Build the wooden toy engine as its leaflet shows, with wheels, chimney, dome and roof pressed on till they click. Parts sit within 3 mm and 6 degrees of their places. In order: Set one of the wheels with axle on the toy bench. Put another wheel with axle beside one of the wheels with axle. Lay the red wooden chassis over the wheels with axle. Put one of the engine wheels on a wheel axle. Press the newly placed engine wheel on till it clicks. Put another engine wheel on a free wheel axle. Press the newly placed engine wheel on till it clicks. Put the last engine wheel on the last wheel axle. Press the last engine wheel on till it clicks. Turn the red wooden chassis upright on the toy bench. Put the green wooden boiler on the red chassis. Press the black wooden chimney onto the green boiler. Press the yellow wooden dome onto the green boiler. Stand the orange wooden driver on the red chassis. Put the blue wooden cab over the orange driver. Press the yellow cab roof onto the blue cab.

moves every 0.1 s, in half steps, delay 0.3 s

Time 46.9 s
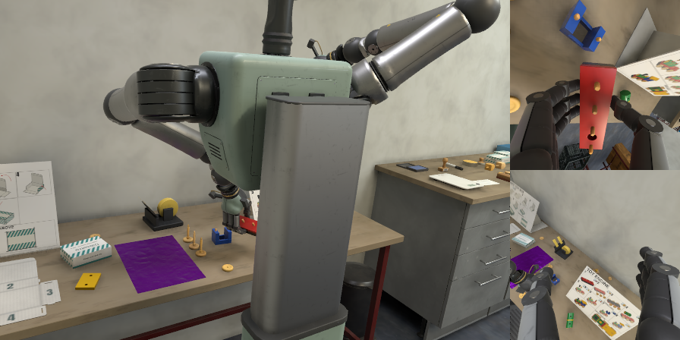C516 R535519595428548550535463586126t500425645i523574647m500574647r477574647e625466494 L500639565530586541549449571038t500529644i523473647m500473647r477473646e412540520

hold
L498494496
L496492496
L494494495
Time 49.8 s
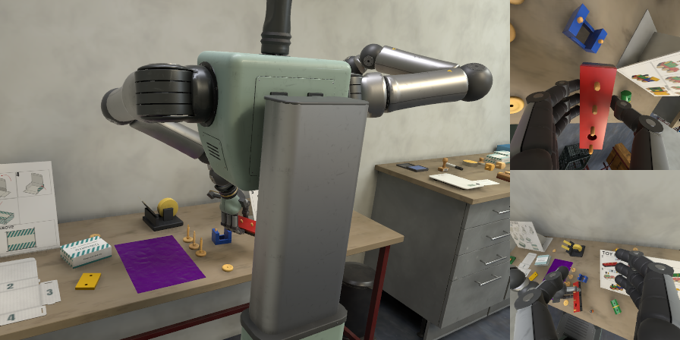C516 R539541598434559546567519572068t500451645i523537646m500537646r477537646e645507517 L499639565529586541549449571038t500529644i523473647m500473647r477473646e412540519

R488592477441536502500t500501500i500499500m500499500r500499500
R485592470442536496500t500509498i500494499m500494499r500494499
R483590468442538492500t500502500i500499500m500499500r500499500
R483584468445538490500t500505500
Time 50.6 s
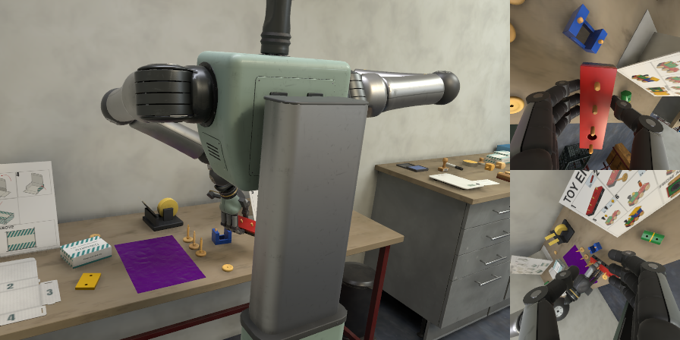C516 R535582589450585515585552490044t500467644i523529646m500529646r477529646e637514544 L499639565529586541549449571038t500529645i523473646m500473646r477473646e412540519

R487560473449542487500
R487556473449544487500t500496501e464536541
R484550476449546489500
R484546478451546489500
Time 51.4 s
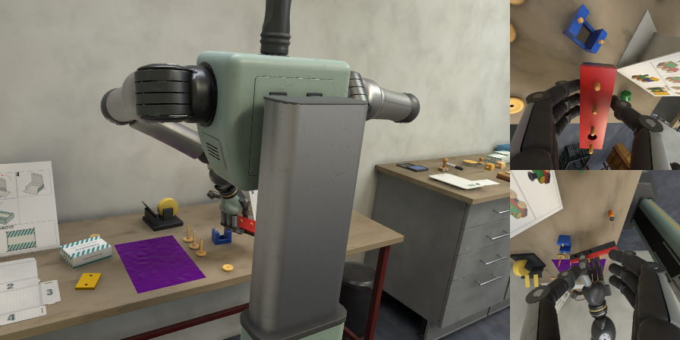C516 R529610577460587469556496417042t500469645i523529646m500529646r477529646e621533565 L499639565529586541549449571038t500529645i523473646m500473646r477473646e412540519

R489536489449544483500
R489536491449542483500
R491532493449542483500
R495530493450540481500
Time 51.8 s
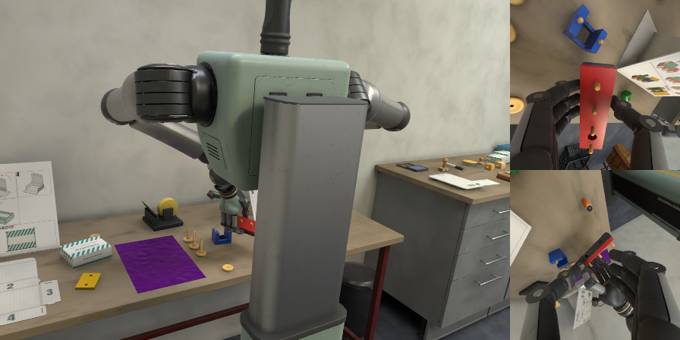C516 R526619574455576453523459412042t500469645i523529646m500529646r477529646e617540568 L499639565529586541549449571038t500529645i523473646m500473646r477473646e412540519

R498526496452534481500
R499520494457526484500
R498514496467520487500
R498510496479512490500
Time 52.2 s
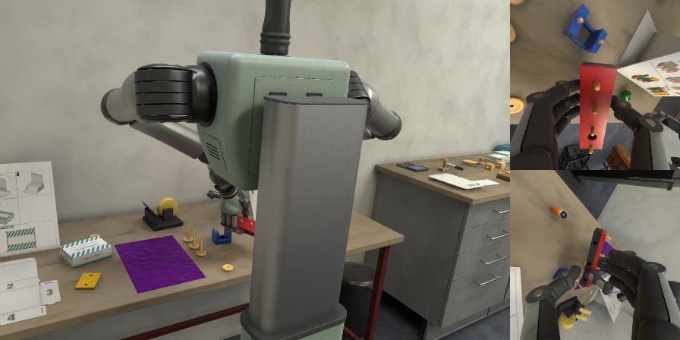C516 R524626573448561441489426433042t500469645i523529646m500529646r477529646e611548570 L499639565529586541549449571038t500529645i523473646m500473646r477473646e412540519

R500504496490506495500
hold
hold
hold
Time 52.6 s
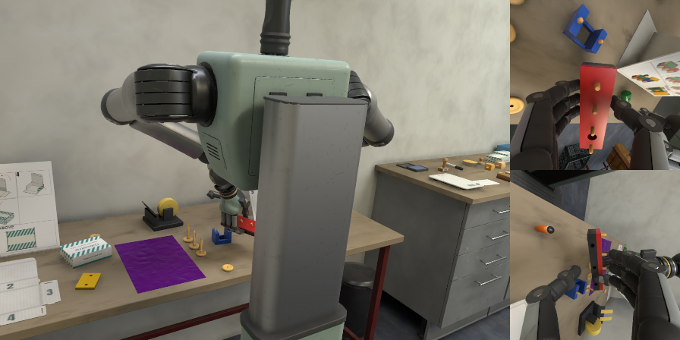C516 R524630573444551435472414458042t500469645i523529646m500529646r477529646e607553571 L499639565529586541549449571038t500529645i523473646m500473646r477473646e412540519

hold
hold
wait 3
R499496494
hold
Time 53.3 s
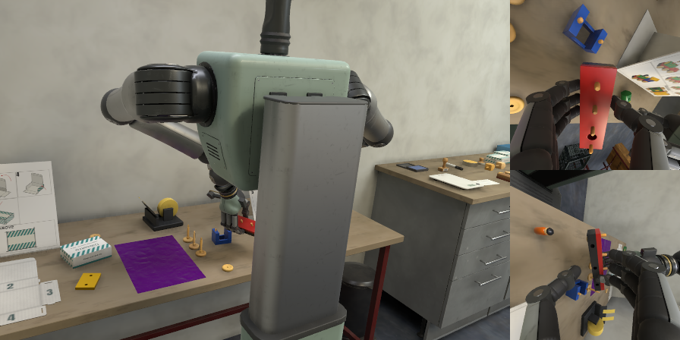C516 R524630573443550434471414459042t500469645i523529646m500529646r477529646e607554571 L499639565529586541549449571038t500529645i523473646m500473646r477473646e412540519

R499496494
hold
hold
R498498498
R496500496t500501500
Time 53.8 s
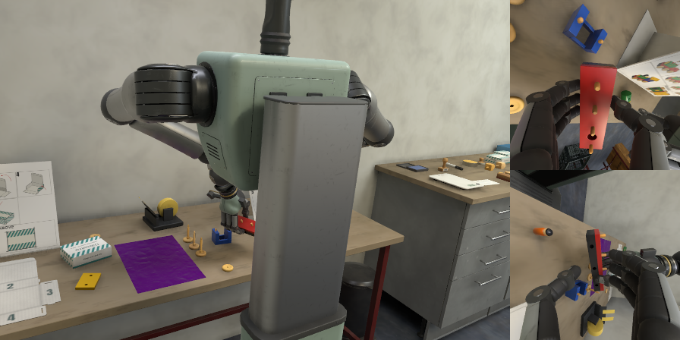C516 R524630572443550434471414459042t500469645i523529646m500529646r477529646e607553571 L499639565529586541549449571038t500529645i523473646m500473646r477473646e412540519

R493502493
R485504486502498500500
R478508480504498498500
R473514473504498498500
R469518467
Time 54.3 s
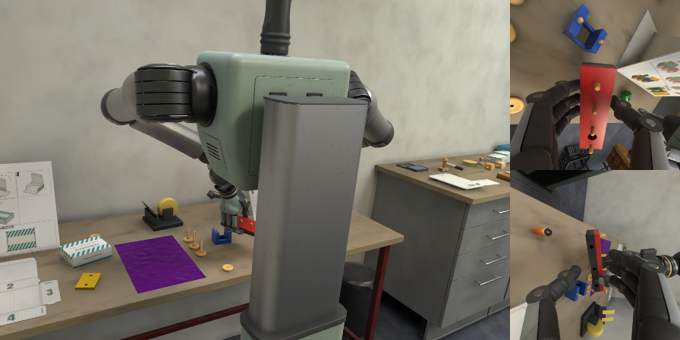C516 R523630572443550434471414459042t500470645i523529646m500529646r477529646e607554571 L499639565529586541549449571038t500529645i523473646m500473646r477473646e412540519

R473520469
R478516474
R486512481
R491506489
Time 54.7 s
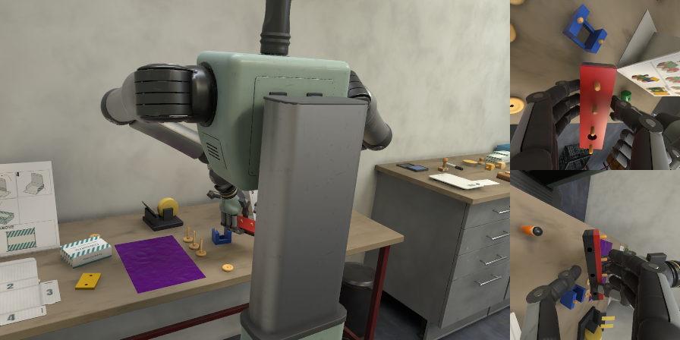C516 R518634567445552435471415457041t500470645i523529646m500529646r477529646e606557570 L499639565529586541549449571038t500529645i523473646m500473646r477473646e412540519

R497502492
hold
hold
Rt500501500i500499500m500499500r500499500
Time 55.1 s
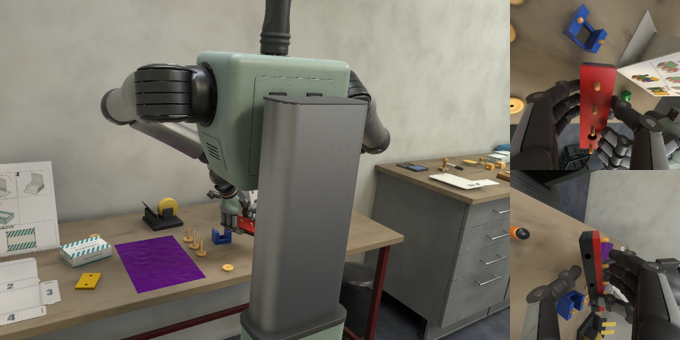C516 R514637563445552435471415457041t500470645i523529646m500529646r477529646e605559569 L499639565529586541549449571038t500529645i523473646m500473646r477473646e412540519

Rt500505500i500495500m500495500r500495500
Rt500508500i500492500m500492500r500492500
Rt500511500i500490500m500490500r500490500
Rt500511500i500489500m500489500r500489500
Rt500502499i500501500m500501500r500501500
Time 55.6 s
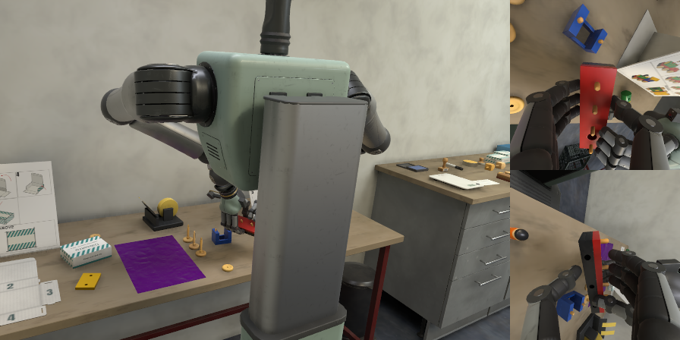C516 R514637563445552435471415456039t500471645i523528646m500528646r477528646e605559569 L499639565529586541549449571038t500529645i523473646m500473646r477473646e412540519

Rt500508497i500499499m500499499r500500499
Rt500517492i500495497m500495497r500495497
Rt500520490i500490496m500491496r500491496
Rt500518492r500492497
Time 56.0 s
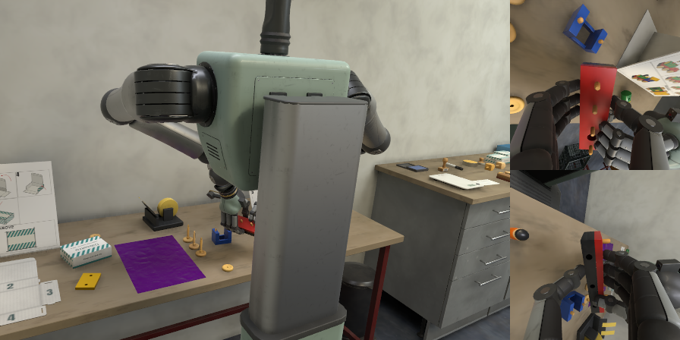C516 R514637563445552435471415456024t500478646i523520647m500519647r477519647e605559569 L499639564529586541549449571038t500529645i523473646m500473646r477473646e412540519

Rt500520491i500487496m500488496r500489497
Rt500520492m500489497
hold
Ri500488497 Lt500483496i500511497m500510498r500510498
Lt500494499i500504499m500503499r500503499
Lt500501500i500499500m500499500r500499500
hold
Li500499500m500499500r500499500
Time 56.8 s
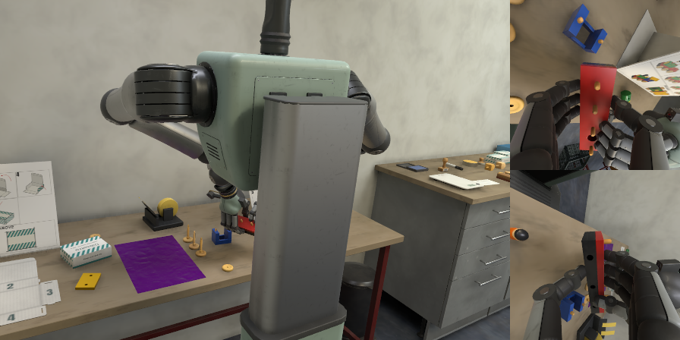C516 R514637563445552435471415457021t500480644i523519646m500519646r477518646e605559569 L499639565530586541549449571039t500529645i523473646m500473647r477473646e412540519

Lt500500499i500499500m500499500r500499500
Lt500502500i500497500m500497500r500497500
Lt500507500i500493500m500493500r500494500
Lt500511500i500491500m500491500r500491500
Lt500508500
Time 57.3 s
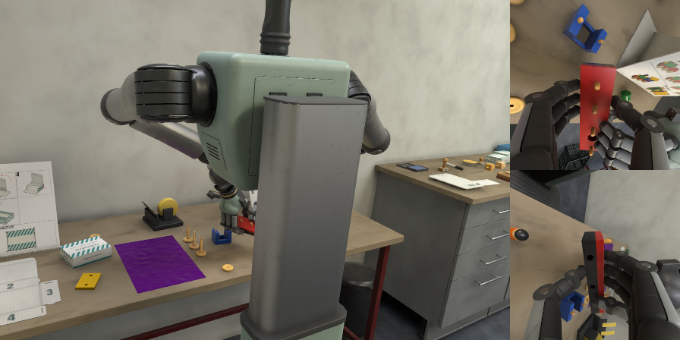C516 R514637563445552435471415457021t500480644i523519646m500519646r477518646e605559569 L499639564530586541549449571042t500531645i523471647m500471647r477471646e412540519

hold
Li500498500m500498500
hold
hold
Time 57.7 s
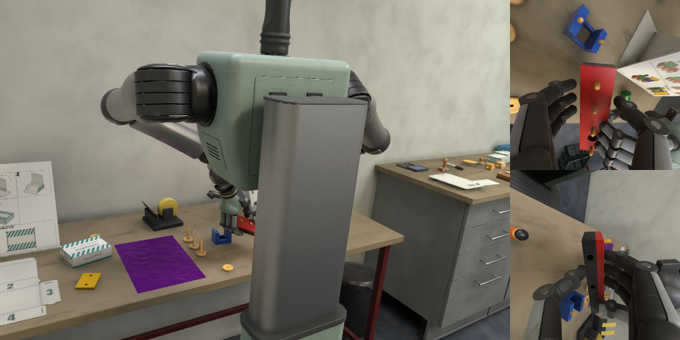C516 R514637563445552435471415456021t500480644i523519646m500519646r477519646e605559569 L499639565529586541549449571058t500539645i523463647m500463647r477463646e412540519

hold
hold
L498498496
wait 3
L496494496
L495486491
L491476487
L488466483
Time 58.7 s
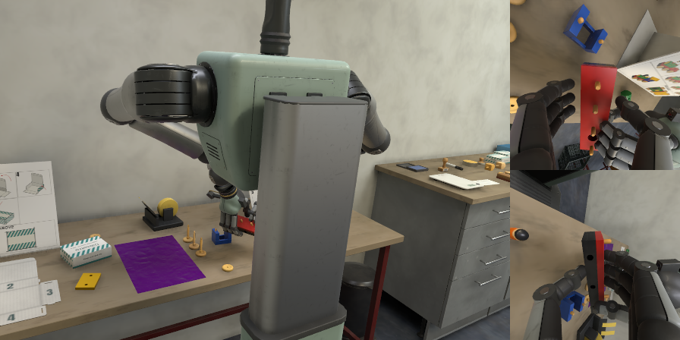C516 R514637563445552435471415456021t500480644i523519646m500519646r477519646e605559569 L499639564529586541549449571061t500541645i523461647m500461647r477462646e412540519

L486456477
L482452474
L471452469
R498496498 L453456465500500502500
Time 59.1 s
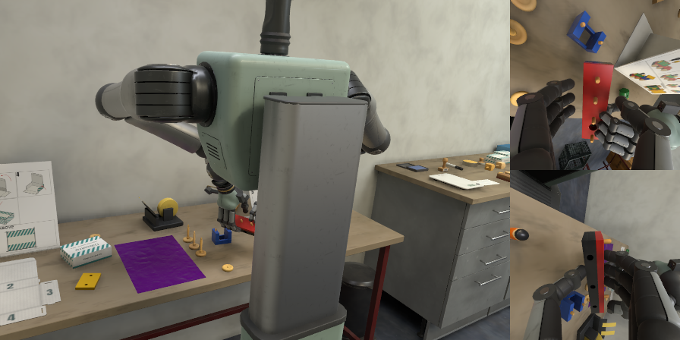C516 R514637563445552435471415457021t500480644i523519646m500519646r477519646e605559569 L497633562529586541549449571061t500541645i523461647m500461647r477462646e409537518

R488490499502500498500e493492509 L432464461499500506500e450456461
R474480497505500494500e493490509 L414470455497498508500e443456450
R450470497512504485500 L402480450497498512500e443458444
R424464496518508476500 L393488445496498518500
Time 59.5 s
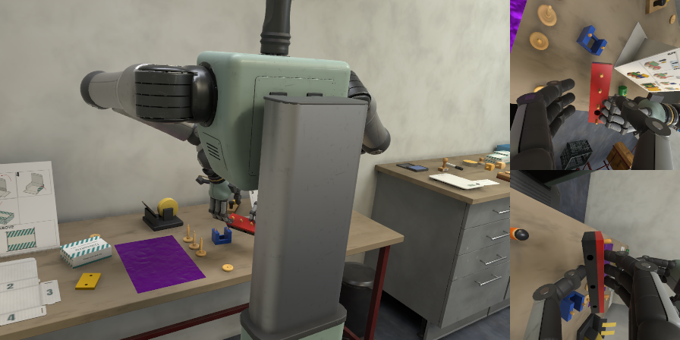C516 R514637563445552435471415456021t500480644i523519646m500519646r477519646e605559569 L488623555528587541550450571061t500541645i523461647m500461647r477462646e401529514

R398464498530514465500 L389492447496496520500
R384472496536518457500 L391494447494496520500
R372478497541522454500i500487495m500490497 L389494447494496521500e462468438
R370488497541524454500e317486560 L391496447494496521500
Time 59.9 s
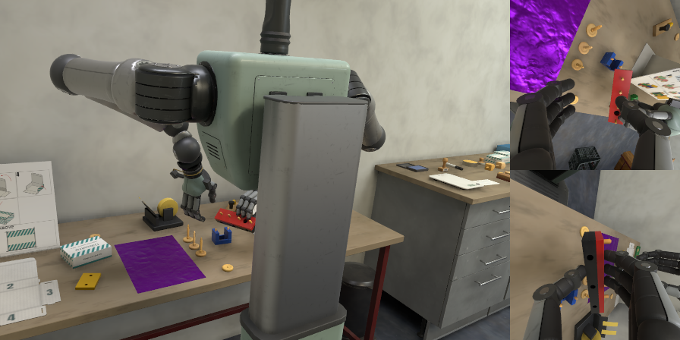C516 R501631563451566444458425449021t500480644i523519646m500519646r477519646e601558572 L466619544518590540553457573061t500541645i523461647m500461647r477462646e389519501

R380496496540522458500e300448554 L396498450494496520500e462500420
R390502499542522462500e290424531 L402498452494496518500e462510416
R398508498539522468500e295420502 L400498450494496520500e467518408
R408516497533518473500e312424473 L397498448494496521500e473516407
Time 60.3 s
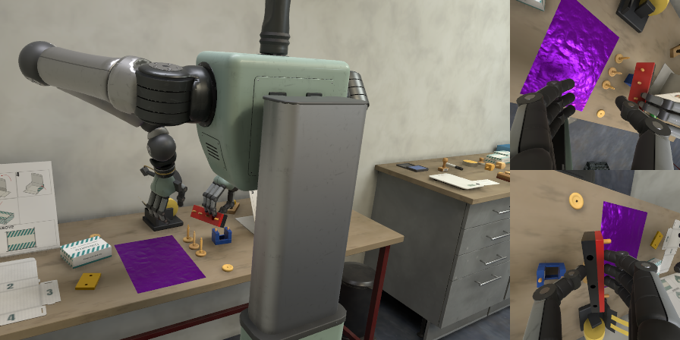C516 R474628563471592474429461442021t500480644i523519646m500519646r477519646e572559583 L442619533503593536557469576061t500541645i523461647m500461647r477462646e380513486

R430520497524514480500e355442461 L393498445494496521500e476514401
R454520499515508489500e407466465 L393498447494496521500e482518396
R478518500508504497500e452484477 L396498450492496521500
R494512499e479490490 L396498452492496521500
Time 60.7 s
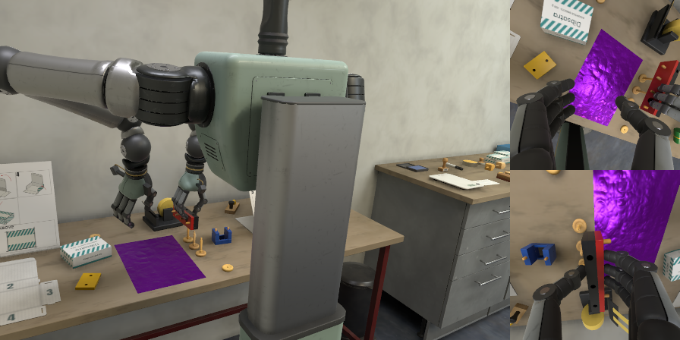C516 R452632563492600503415495447021t500480644i523519646m500519646r477519646e529543584 L418619522489594532558480579061t500541645i523461647m500461647r477462646e372517465

R500506500e488494495 L394498451494496521500
L395500447494496520500e512524401
L400500450494496516500
L414500455497498510500
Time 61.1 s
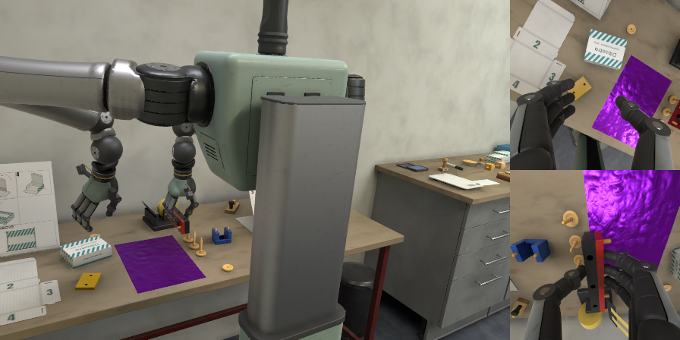C516 R447635564495600508414500450021t500480644i523519646m500519646r477519646e515537579 L394619510474593526558493581061t500541645i523461647m500461647r477462646e370519442

L437498470499500506500
L462498480
L483496492
hold
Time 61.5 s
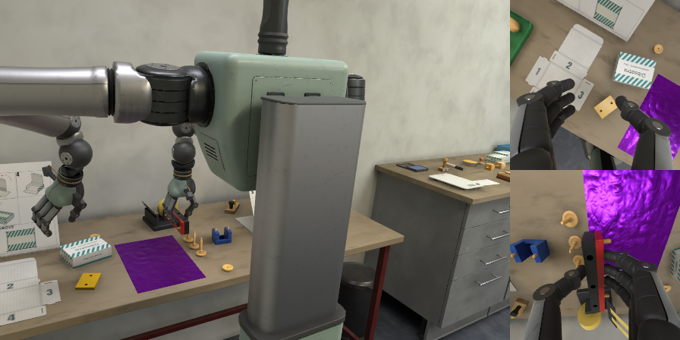C516 R447636563495600508414500450021t500480644i523519646m500519646r477519646e515537579 L373619500465591523557501582061t500541645i523461647m500461647r477462646e374523421

hold
L504498498
hold
hold
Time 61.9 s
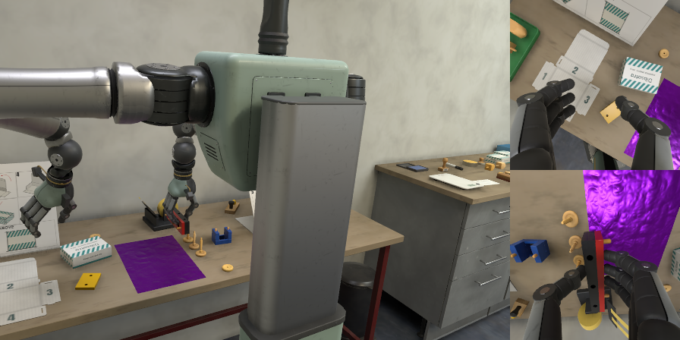C516 R447636564495600508414500450021t500480644i523519646m500519646r477519646e515537579 L369619499464591523557502582061t500541645i523461647m500461647r477462646e376524416

hold
R506496501 L508498501
hold
R504498502
hold
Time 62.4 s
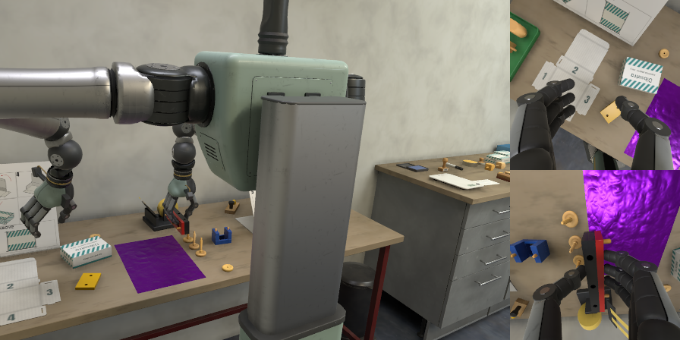C516 R447636563495600508414500450021t500480644i523519646m500519646r477519646e515537579 L369619498464591523557502582061t500541645i523461647m500461647r477462646e376524416

hold
R510498497
R521498494500498502500
R533500493
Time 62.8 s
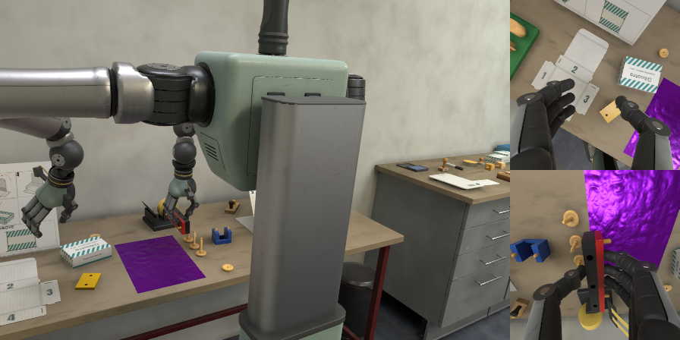C516 R447636564495600508414500450021t500480644i523519646m500519646r477519646e515537579 L370619499464591523557502582061t500541645i523461647m500461647r477462646e376524416

R543500494500498502500
R547500493
R543500492500498502500
R537502494
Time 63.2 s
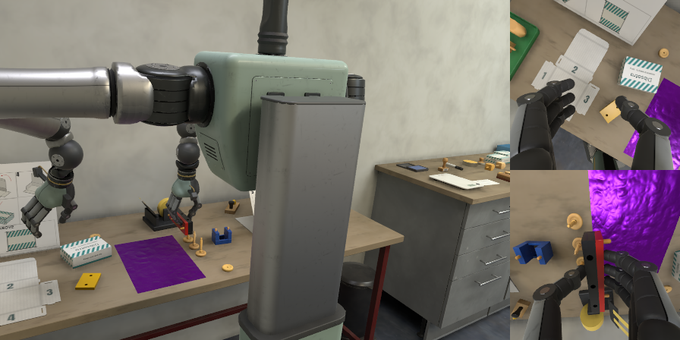C516 R451636563494600508414499449021t500480644i523519646m500519646r477519646e519537581 L369619499464591523557502582061t500541645i523461647m500461647r477462646e376524416

R529506495500498500500
R517506496
R506504499
R502502500
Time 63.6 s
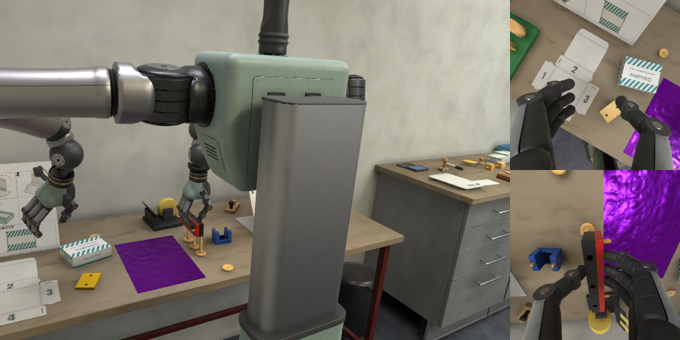C516 R460636562493599507415498448021t500480644i523519646m500519646r477519646e526538584 L370619499464591523557502582061t500541645i523461647m500461647r477462646e376524416

Rt500520492r500488495
hold
hold
hold
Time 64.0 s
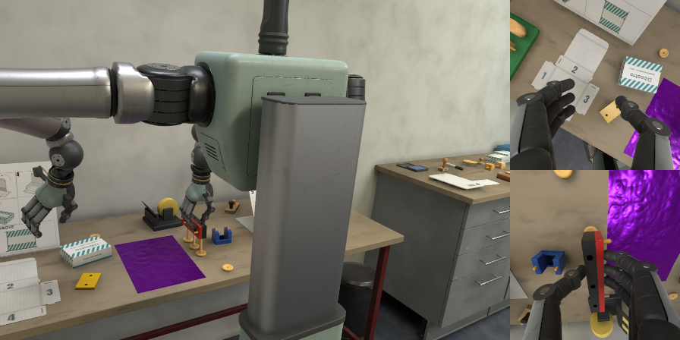C516 R461638562493600507415498447021t500480644i523519646m500519646r477519646e527539585 L369619499464591523557502582061t500541645i523461647m500461647r477462646e376524416

R504502498
R504504498
R502504500
R502504500
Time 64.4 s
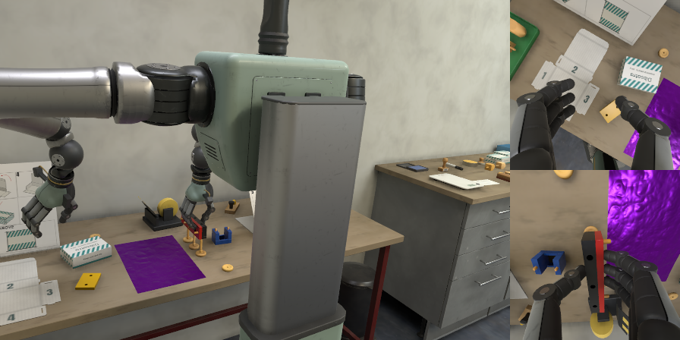C516 R462638562493600507415498447021t500480644i523519646m500519646r477518646e527539585 L370619499464591523557502582061t500541645i523461647m500461647r477462646e376524416

R502506498
R502506498502500502500
R502506498
R504506498
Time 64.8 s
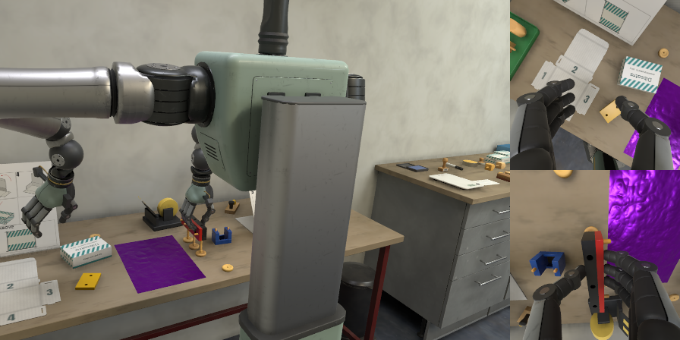C516 R462640562493600507415498447021t500480644i523519646m500519646r477518646e527540584 L369619499464591523557502582061t500541645i523461647m500461647r477462646e376524416

R504506500
R502504500
R502504500
R502504498
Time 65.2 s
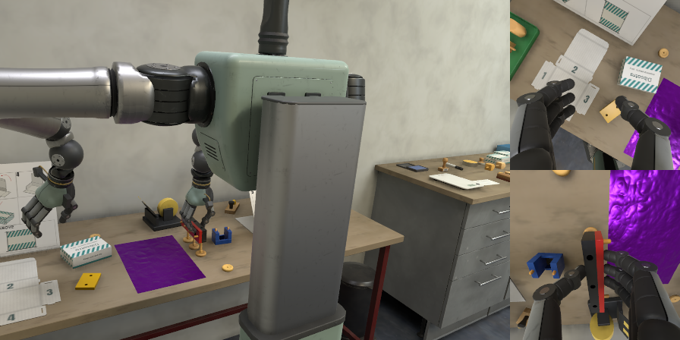C516 R462641561493599508415498447021t500480644i523519646m500519646r477518646e528541584 L370619499464591523557502582061t500541645i523461647m500461647r477462646e376524416

R502502498
R502502498
R502504498
R502504500
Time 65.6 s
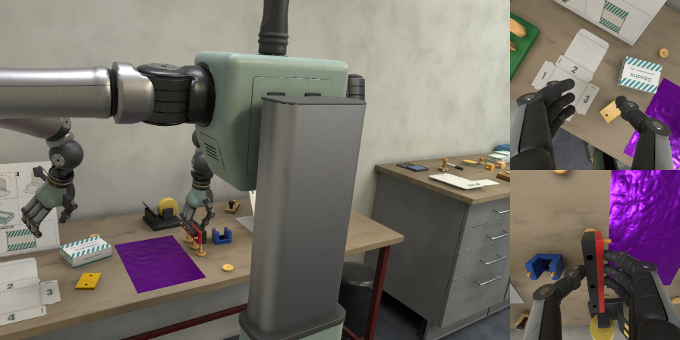C516 R462643562493599508415498447021t500480644i523519646m500519646r477518646e528542584 L369619499464591523557502582061t500541645i523461647m500461647r477462646e376524416

R504504500
R502498498
hold
R502498500
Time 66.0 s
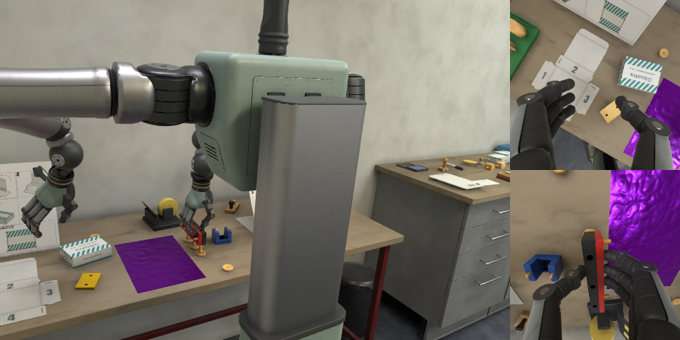C516 R461644562493599508415498447021t500480644i523519646m500519646r477518646e527542584 L370619499464591523557502582061t500541645i523461647m500461647r477462646e376524416

hold
hold
hold
R502496500500500500500
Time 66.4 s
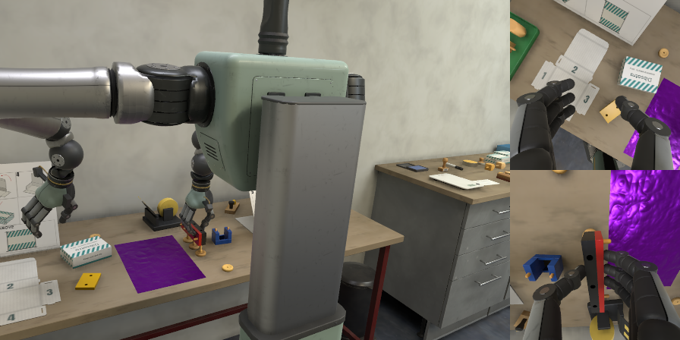C516 R461644562493599508415498447021t500480644i523519646m500519646r477518645e527542584 L369619499464591523557502582061t500541645i523461647m500461647r477462646e376524416

R502494502496500496500
R502492502494500495500
R500492502494500495500
R502494502
R502496500498500500500
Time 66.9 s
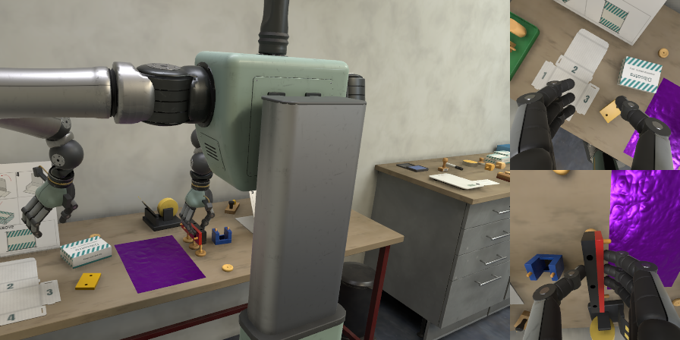C516 R461643562495600506415499447021t500480644i523519646m500519646r477518645e527542584 L370619499464591523557502582061t500541645i523461647m500461647r477462646e376524416

R502498500
R502500500500500500500
R504502498
hold
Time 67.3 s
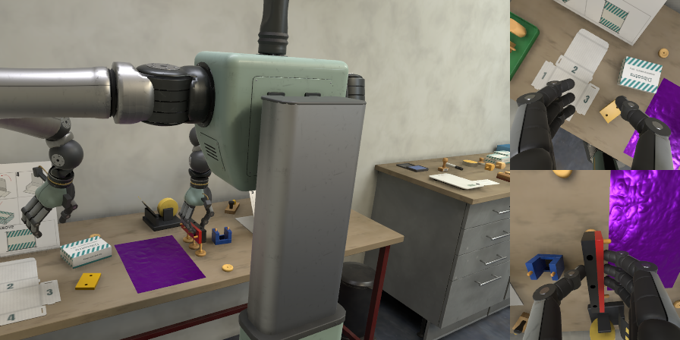C516 R461642562496600503415499447021t500480644i523519646m500519646r477518645e526542583 L369619499464591523557502582061t500541645i523461647m500461647r477462646e376524416

R504500496
R504500496
R504502498
R504502498
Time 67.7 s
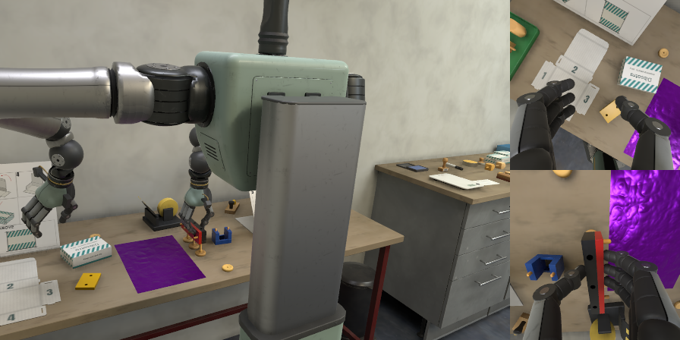C516 R461643562496600504415499447021t500480644i523519646m500519646r477518645e526542583 L369619499464591523557502582061t500541645i523461647m500461647r477462646e376524416

hold
R502502498r500489496
R502504498
R502498498
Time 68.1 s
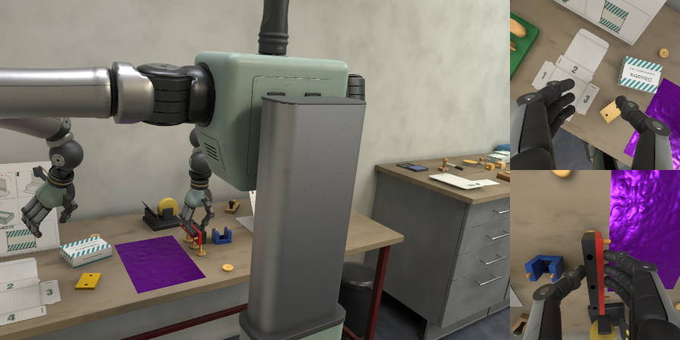C516 R461643562496600504415499447021t500480644i523519646m500519646r477518645e526542583 L370619499464591523557502582061t500541645i523461647m500461647r477462646e376524416

hold
hold
hold
hold
hold
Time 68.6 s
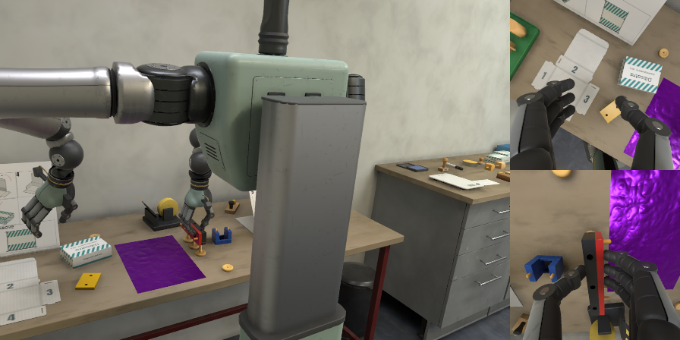C516 R461644562496600504415499447021t500480644i523519646m500519646r477518645e526542583 L370619499464591523557502582061t500541645i523461647m500461647r477462646e376524416

hold
R504496500498500498500
R504494498496498496500
R502494498
R502496498
R504498498498500500500
R504500498
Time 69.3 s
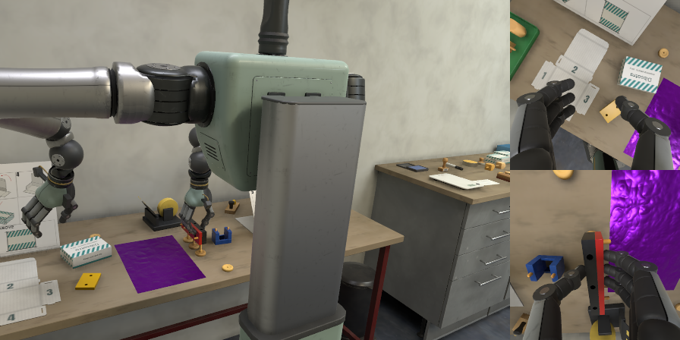C516 R462643562498600503416500447021t500480644i523519646m500519646r477518645e526542583 L370619499464591523557502582061t500541645i523461647m500461647r477462646e376524416

Ri500487495r500490497
hold
hold
hold
